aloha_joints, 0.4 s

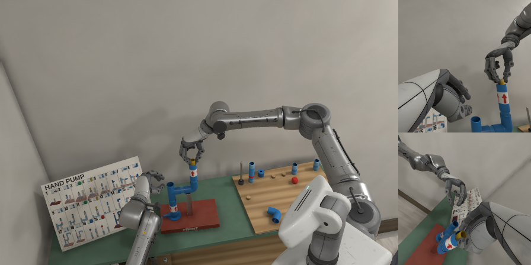R joints 95 55 -82 88 109 -49 -9, 747 -118 345, 3 2 -100, 52 85 3, 14, tips 16 36 135, 26 66 135, 7 67 136, -11 45 63. L joints 47 38 -41 98 49 -21 42, 764 32 299, 25 -76 -59, -76 22 -61, 12, tips 16 -37 134, 26 -64 135, 6 -65 135, -11 -44 71. Torso joints 720. Base. Camera -209 504 1300, 67 -46 -58, -60 -80 -6
[0.815, 0.670, -0.718, 1.711, 0.861, -0.367, 0.739, 0.11, 0.016, -0.037, 0.134, 0.026, -0.064, 0.135, 0.006, -0.065, 0.135, -0.011, -0.044, 0.071, 1.653, 0.957, -1.431, 1.536, 1.898, -0.851, -0.161, 0.14, 0.016, 0.036, 0.135, 0.026, 0.066, 0.135, 0.007, 0.067, 0.136, -0.011, 0.045, 0.063, 0.720, 0.000, 0.000, 0.000]

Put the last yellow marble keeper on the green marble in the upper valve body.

[0.814, 0.670, -0.717, 1.711, 0.861, -0.367, 0.739, 0.12, 0.016, -0.036, 0.134, 0.026, -0.065, 0.136, 0.006, -0.065, 0.135, -0.011, -0.044, 0.070, 1.647, 0.956, -1.432, 1.539, 1.892, -0.844, -0.159, 0.01, 0.018, 0.040, 0.134, 0.026, 0.064, 0.135, 0.007, 0.064, 0.135, -0.011, 0.045, 0.063, 0.720, 0.000, 0.000, 0.000]
